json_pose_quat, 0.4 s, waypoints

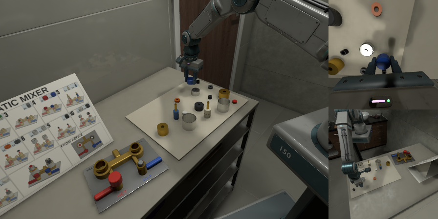R 168 -650 59, 1 -1 -100, 53 -85 1, 38. Base. Camera 542 142 571, -21 -76 -62, -94 32 -8
{"arm": {"position": [0.168, -0.650, 0.059], "rotation": [0.007, 0.961, 0.275, 0.002], "gripper": 0.038}, "base": [0.000, 0.000, 0.000]}

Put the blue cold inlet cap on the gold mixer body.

{"arm": {"position": [0.225, -0.587, 0.109], "rotation": [0.003, 0.921, 0.390, 0.001], "gripper": 0.000}}
